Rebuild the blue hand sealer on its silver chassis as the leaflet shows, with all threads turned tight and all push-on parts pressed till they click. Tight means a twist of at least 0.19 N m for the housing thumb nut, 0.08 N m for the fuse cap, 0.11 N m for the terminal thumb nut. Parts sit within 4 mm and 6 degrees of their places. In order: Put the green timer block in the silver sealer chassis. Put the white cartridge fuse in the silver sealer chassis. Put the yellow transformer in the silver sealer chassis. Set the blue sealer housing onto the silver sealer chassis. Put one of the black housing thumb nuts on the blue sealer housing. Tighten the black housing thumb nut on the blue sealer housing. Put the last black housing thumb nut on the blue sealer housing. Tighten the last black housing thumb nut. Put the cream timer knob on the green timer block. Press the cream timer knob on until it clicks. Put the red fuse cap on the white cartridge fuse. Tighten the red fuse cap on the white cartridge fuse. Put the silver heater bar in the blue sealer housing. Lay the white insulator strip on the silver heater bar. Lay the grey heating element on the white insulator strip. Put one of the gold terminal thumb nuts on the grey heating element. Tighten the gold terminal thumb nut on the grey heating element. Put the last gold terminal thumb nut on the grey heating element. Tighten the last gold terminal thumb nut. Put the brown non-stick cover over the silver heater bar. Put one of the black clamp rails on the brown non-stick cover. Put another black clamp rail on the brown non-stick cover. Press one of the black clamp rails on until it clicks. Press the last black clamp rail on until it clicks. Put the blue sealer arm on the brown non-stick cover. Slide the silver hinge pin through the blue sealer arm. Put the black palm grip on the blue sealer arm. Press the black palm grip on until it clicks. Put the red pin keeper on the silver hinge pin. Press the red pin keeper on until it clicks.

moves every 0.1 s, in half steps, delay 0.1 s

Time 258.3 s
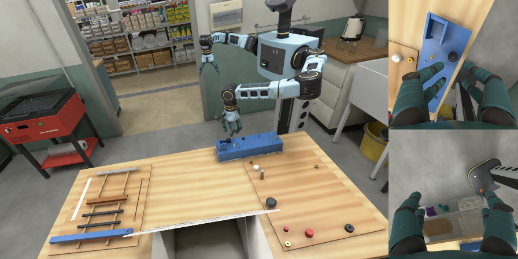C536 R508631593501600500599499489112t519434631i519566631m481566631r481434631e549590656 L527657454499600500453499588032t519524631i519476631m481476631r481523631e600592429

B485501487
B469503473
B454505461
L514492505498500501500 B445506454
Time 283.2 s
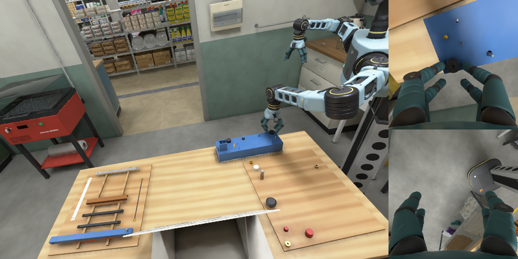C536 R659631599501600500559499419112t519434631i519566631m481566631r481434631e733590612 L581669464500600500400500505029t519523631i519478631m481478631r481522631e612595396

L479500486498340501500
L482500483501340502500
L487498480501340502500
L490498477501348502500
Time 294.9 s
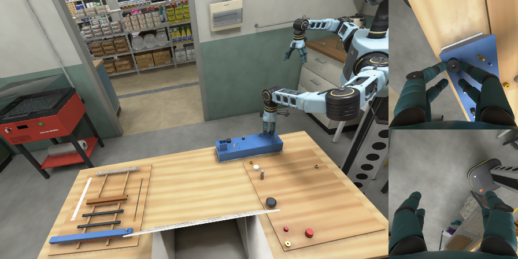C536 R659630599500600500559499419112t519434631i519566631m481566631r481434631e733590612 L577670461500600500467500406020t519518631i519482631m481484630r481517630e613596395

L519500516500660500500t500491497i500513495m500510496r500490496e493496508
L522498513500662500500i500511497m500504499r500495499e495494506
L525498506500662500500t499495498i500508497m500498501r500502501e498492501
L527498502500662500500t499496499i500506498m500495502r500504502
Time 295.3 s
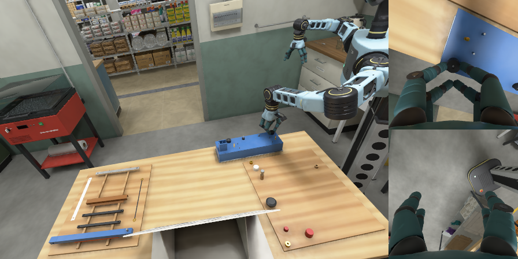C536 R659631599501600500559499419112t519434631i519566631m481566631r481434631e733590612 L580670464500600500407500463019t519517630i519483631m481493627r481507627e612596396

L526498498500662500500t500497500i500505499m500494502r500506502
L526500491500662500500t500498500i500504499m500494502r500506502
L522500486500662500500t500499500i500503500r500505502
L520500483500662500500m500497501
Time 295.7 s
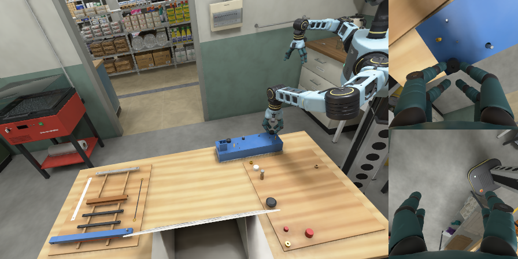C536 R659630599500600500559499419112t519434631i519566631m481566631r481434631e733590612 L583670463500600500412500547020t519518631i519482631m481487629r481513629e613595396

L516500478500662500500m500497501r500503501e512494483
L511500474502662499500i500503499
L505500474502662499500i500502499
L501500474500654500500
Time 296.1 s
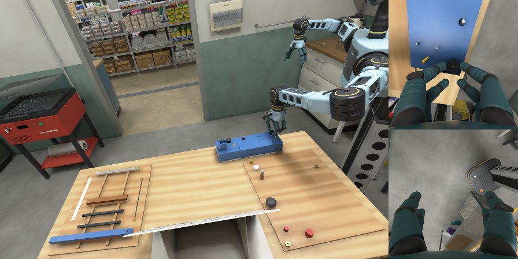C536 R659630599500600500559499419112t519434631i519566631m481566631r481434631e733590612 L586670460500600500479500598020t519518631i519481631m481484630r481516630e615595393

L500500480500614500500r500501500
L499500488500568500500t500499499m500499500
L501500494
Lt500499500
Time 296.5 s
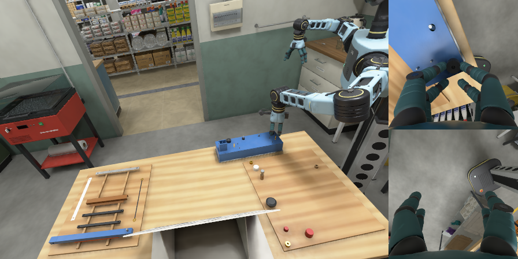C536 R659630599501600500559499419112t519434631i519566631m481566631r481434631e733590612 L585670457501600500538500593021t519518631i519481631m481484631r481517631e617595391

Lt500497499i500506498m500503499r500497499
Lt500493498i500511496m500508497r500492497
L502498499500498500500t500494498i500509497m500507498r500493498
L503498500500494500500t500499500i500502500m500500501r500500501
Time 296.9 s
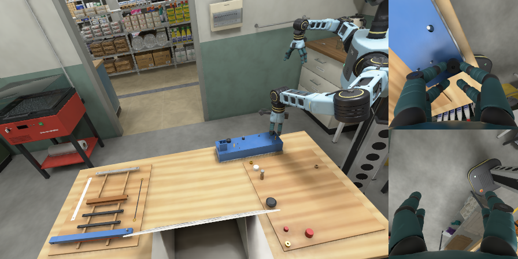C536 R659630599501600500559499419112t519434631i519566631m481566631r481434631e733590612 L585670457501600500540500592019t519518631i519482631m481488629r481513629e617595391

L502498503500482500500t500502501i500498501m500493502r500507502
L504498509500442500500t500504500i500496500m500491501r500509501
L504500515500398500500t500504500i500496500m500492501r500508501
L502500519500364500500e485498516
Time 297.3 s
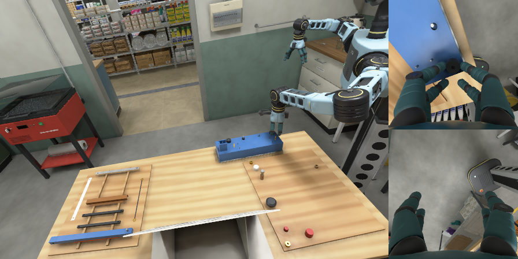C536 R659630599500600500559499419112t519434631i519566631m481566631r481434631e733590612 L586670458501600500525500597025t519520631i519480631m481482630r481518630e617595391

L498500521500348500500m500497501e483496520
L492498523500342500500m500498500r500502500
L488500521500340500500m500498500
L485498516500340500500
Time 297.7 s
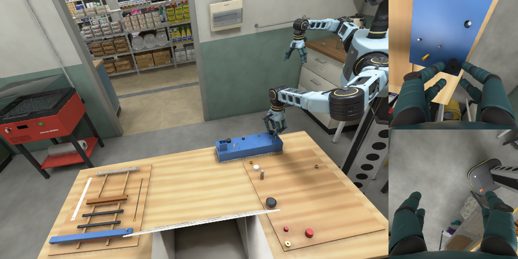C536 R659630599500600500559499419112t519434631i519566631m481566631r481434631e733590612 L585670462501600500448500585029t519522631i519478631m481479631r481521631e615595393

L482500513500340500500
L480500507500340500500e488498514
L478498504500340500500
L476498498500340500500
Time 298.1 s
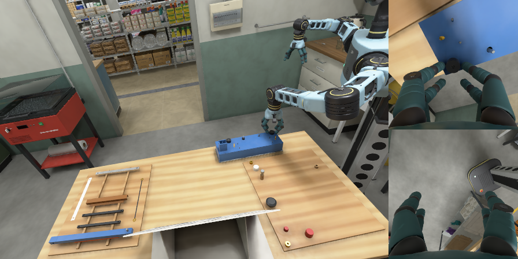C536 R659630599501600500559499419112t519434631i519566631m481566631r481434631e733590612 L582670464500600501401500516029t519522631i519477631m481477631r481522631e613596396

L477498492500340500500
L479500486500340500500
L482500483500340500500
L486500478500340500500
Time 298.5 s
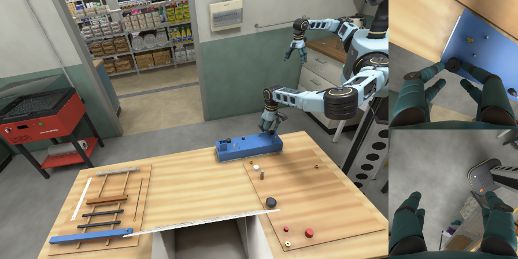C536 R659630599500600500559499419112t519434631i519566631m481566631r481434631e733590612 L578670463500600501423500436029t519522631i519477631m481477631r481522631e612596396

L490498477500348500500e504496495
L494498482500388500500e505496494
L497498490500434500500
hold
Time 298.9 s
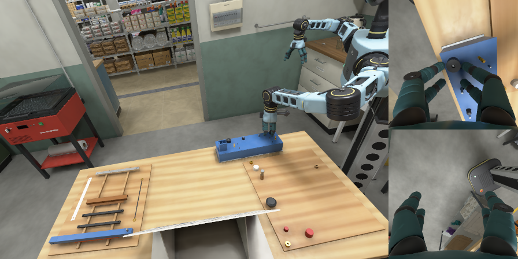C536 R659630599500600500559499419112t519434631i519566631m481566631r481434631e733590612 L576670460499600500488500401029t519522631i519477631m481477631r481522631e613596395

hold
hold
hold
L504500499t500496500i500505500m500504500r500496500
L504498499498510501500
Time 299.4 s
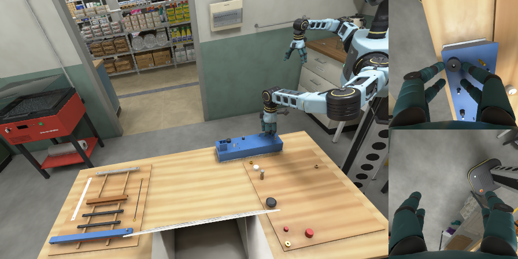C536 R659630599501600500559499419112t519434631i519566631m481566631r481434631e733590612 L576670460500600500495500400029t519522631i519477631m481477631r481522631e613596395

L506498505498550501500t500499500i500502499m500501500r500499500
L508498514498596501500t500496499i500506498m500506499r500495499
L512500519500634500500t500492497i500512495m500511496r500489496
L514500519500652500500t500490496i500516494m500515494r500485495
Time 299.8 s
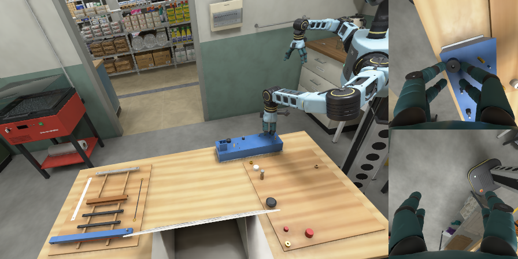C536 R659630599501600500559499419112t519434631i519566631m481566631r481434631e733590612 L577670460499600500476500403022t519519631i519481631m481481631r481519630e613596395

L519500516500660500500e493494508
L522498513500662500500t500490497i500516495m500508498
L526498508500662500500t500491498i500514496m500503500r500498500
L527498502500662500500t500492498i500513496m500501501r500499500
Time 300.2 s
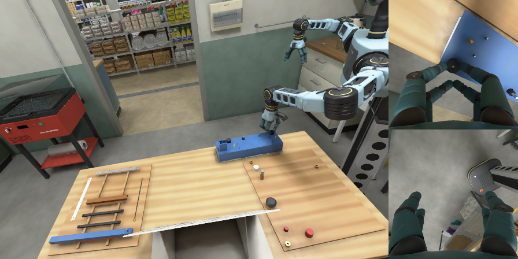C536 R659630599501600500559499419112t519434631i519566631m481566631r481434631e733590612 L579670463499600500412500453018t519517630i519483630m481493626r481507627e612595396

L528500497500662500500t500494498i500510497m500498501r500502501
L526500491500662500500t500496499i500507498m500495502r500504502
L523500488500662500500t500497499i500505498m500494502r500506502e511496484
L520500483500662500500t499498500i500504499m500493502r500506502e510494487
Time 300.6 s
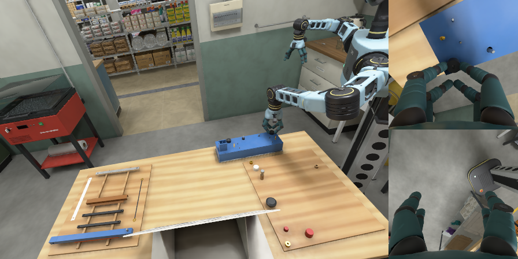C536 R659630599501600500559499419112t519434631i519566631m481566631r481434631e733590612 L583670463500600501407500537019t519518631i519483631m481492628r481509628e613596395

L516500478500662500500i500503499r500505501e512494486
L512500476500662500500t500499500i500503499m500496501r500504501e516496481
L506500475500662500500m500497501r500504501e514498485
L502500476500654500500i500502500m500497501
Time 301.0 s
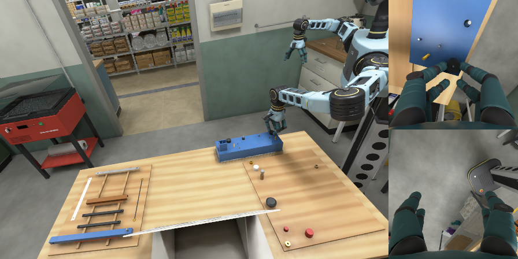C536 R659630599500600500559499419112t519434631i519566631m481566631r481434631e733590612 L586670461500600500468500595020t518518631i519482631m481485630r481515630e615595393

L500500480500614500500
L500500487500568500500i500504499m500499500r500499500
Lm500501500r500499500
hold
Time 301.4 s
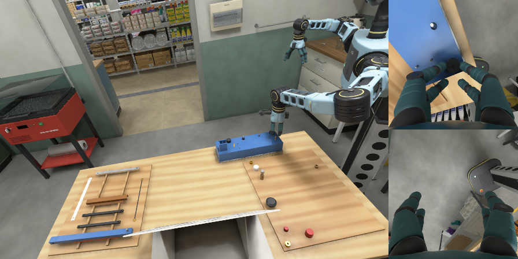C536 R659630599500600500559499419112t519434631i519566631m481566631r481434631e733590612 L586670458500600500535500594021t519518631i519482631m481483631r481517630e617595390

hold
hold
L503500500500494500500i500502499
L502500503500482500500t500499500i500501500
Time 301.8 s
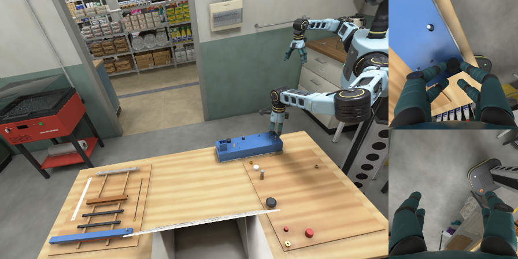C536 R659630599501600500559499419112t519434631i519566631m481566631r481434631e733590612 L586670457500600500539500592020t519518631i519482631m481484630r481516630e617595390

L504500509500442500500t500501500i500499500m500499500r500501500
L504500515500398500500t500504500i500497500m500496500r500504500
L501500522500364500500t500504500i500496500m500495500r500505500
L497498522500348500500t500503500e482496519
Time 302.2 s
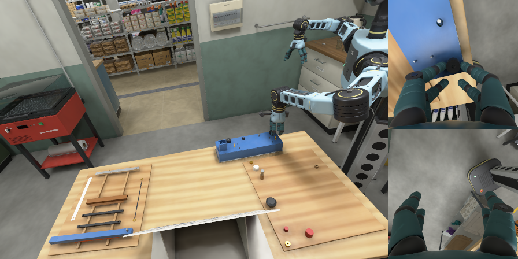C536 R659630599500600500559499419112t519434631i519566631m481566631r481434631e733590612 L586670459500600500507500600025t519521631i519480631m481482630r481518630e617595391

L492500523500344500500m500497500
L487498520500342500500r500502501
L485498516500340500500m500498501
L481498512500340500500
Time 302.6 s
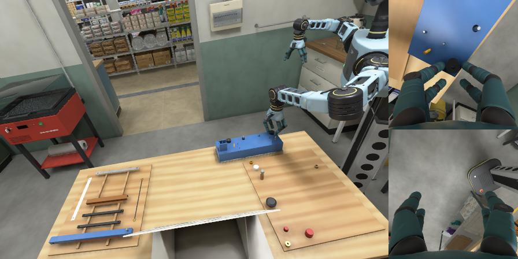C536 R659630599501600500559499419112t519434631i519566631m481566631r481434631e733590612 L585670462500600500431500572029t519523631i519477631m481479631r481521631e614595394

L480500507500340500500r500501500
L478500504500340500500e490500513
L476500498500340500500e493496508
L477498492500340500500
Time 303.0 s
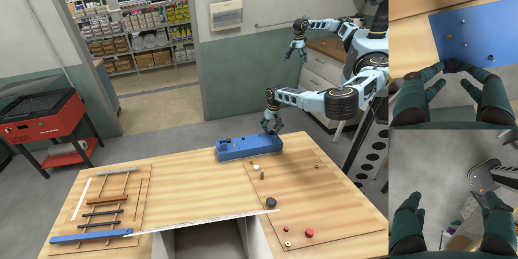C536 R659630599500600500559499419112t519434631i519566631m481566631r481434631e733590612 L581670464500600500400500495029t519523631i519477631m481477631r481523631e612596396

L479498486498340501500
L484498482498340501500
L487500480498340501500
L490500477501348502500
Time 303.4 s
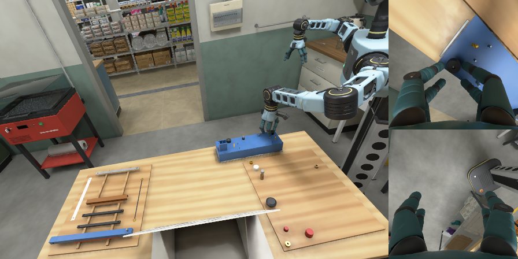C536 R659630599501600500559499419112t519434631i519566631m481566631r481434631e733590612 L578670462500600500439500421029t519523631i519477631m481477631r481523631e612596396

L494500482501388502500
hold
hold
L502498499500492500500
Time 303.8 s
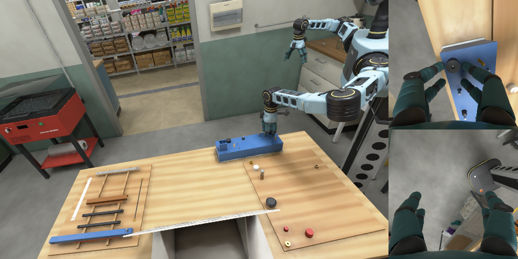C536 R659630599500600500559499419112t519434631i519566631m481566631r481434631e733590612 L577670459499600500492500400029t519523631i519477631m481477631r481523631e613596395

hold
hold
Lt500495500i500505500m500505500r500495500
L503498500502510499500t500497499i500505499m500506499r500495499
L503498508502550499500t500496500i500504500m500504500r500496500e493494508
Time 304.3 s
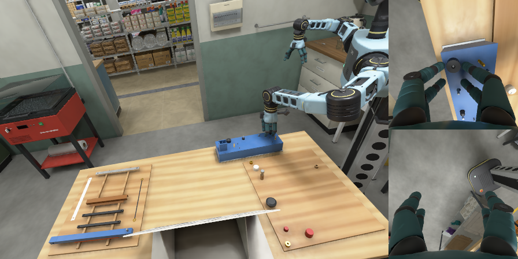C536 R659630599501600500559499419112t519434631i519566631m481566631r481434631e733590612 L577670459500600500494500400028t519522631i519478631m481478631r481522631e613596395

L505498514500596500500t500496499i500505498m500506498r500495499e490492513
L509498518500634500500t500492498i500511496m500511496r500490497
L514500519500652500500t499490496i500516494m500515494r500486495
L520500517500658500500t499492497i500513495m500509496r500491496
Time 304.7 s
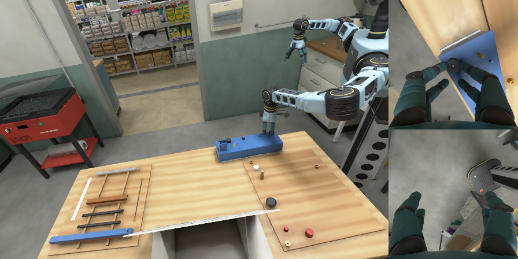C536 R659630599501600500559499419112t519434631i519566631m481566631r481434631e733590612 L577670461500600500457500410020t519518631i519482630m481486630r481515630e613596396

L524498512500662500500t500493498i500510497m500503499r500497499
L526498508500662500500t500495499i500508498m500497502r500503502
L527498502500662500500t500497500i500505499m500495503r500505503e502494496
L528498497500662500500i500504499m500494502r500506502e504492495
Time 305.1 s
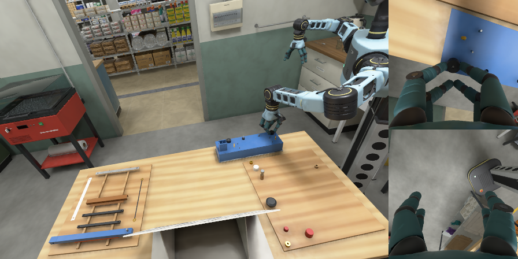C536 R659630599501600500559499419112t519434631i519566631m481566631r481434631e733590612 L580670464500600500404500473019t519517631i519482630m481493627r481508628e612596396

L526500491500662500500t500498500m500495502
L524500485500662500500i500503499m500496501r500504501
L521500482500662500500t500498499i500502500m500497501r500503501
L516500478500662500500m500497501r500503501
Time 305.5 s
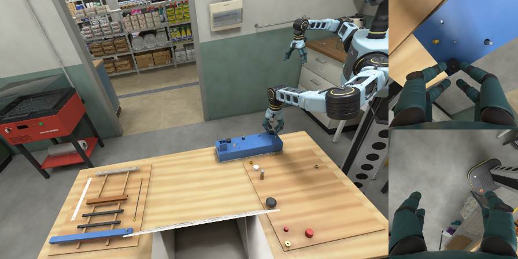C536 R659631599501600500559499419112t519434631i519566631m481566631r481434631e733590612 L584670463500600500417500556020t519518631i519482631m481487630r481514630e613595395

L512500476500662500500
L505500474500662500500t500499500i500502500e514494482
L501500474500654500500
L500500480500614500500m500499500r500501500
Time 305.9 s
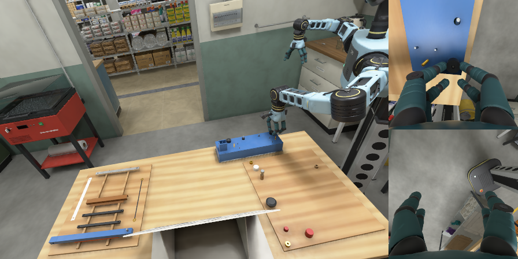C536 R659630599501600500559499419112t519434631i519566631m481566631r481434631e733590612 L586670460500600500490500599021t519518631i519481631m481485630r481516631e616595392

L500500487500568500500
L501500494
hold
Li499501499
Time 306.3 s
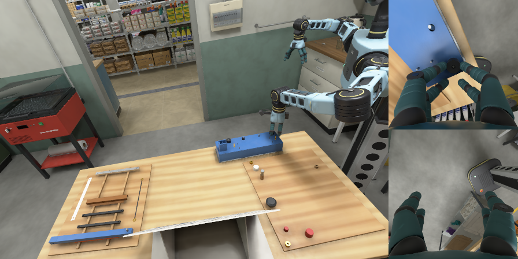C536 R659630599501600500559499419112t519434631i519566631m481566631r481434631e733590612 L586670457500600500539500592021t519518631i519482632m481484631r481517631e617595390

hold
L502500499500498500500
L503500500500494500500t500499500i500501500
L503500500500482500500t500501500i500499500m500499500r500501500
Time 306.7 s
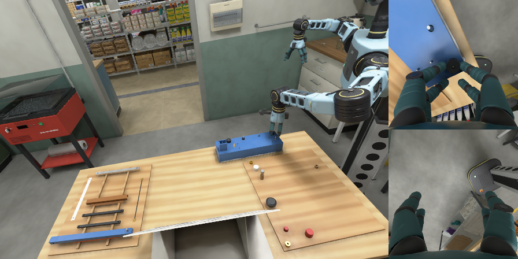C536 R659630599501600500559499419112t519434631i519566631m481566631r481434631e733590612 L586670457500600500539500592021t519518631i519481631m481484631r481517631e617595390

L503500508500442500500t500504500i500497500m500496500r500504500
L504498515500398500500t500505500i500496500m500495500
L501498522500364500500i500496500
L498498524500348500500i500498500m500497500r500502500
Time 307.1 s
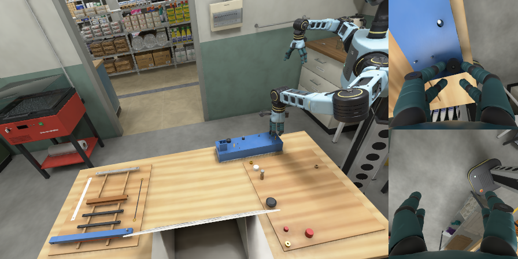C536 R659630599500600500559499419112t519434631i519566631m481566631r481434631e733590612 L586670459500600500507500600028t519522632i519478631m481480631r481520631e617595391

L494500522500344500500e481500522
L488500521500342500500e483496518
L485498516500340500500t500499500e483494520
L482498513500340500500
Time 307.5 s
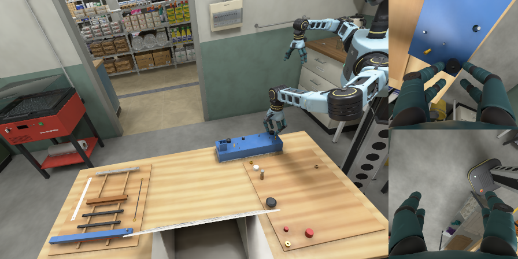C536 R659630599501600500559499419112t519434631i519566631m481566631r481434631e733590612 L584670462500600500431500573031t519523632i519477631m481478631r481522631e614595394

L478498507500340500500
L477498502500340500500
L476500498500340500500
L478500491500340500500
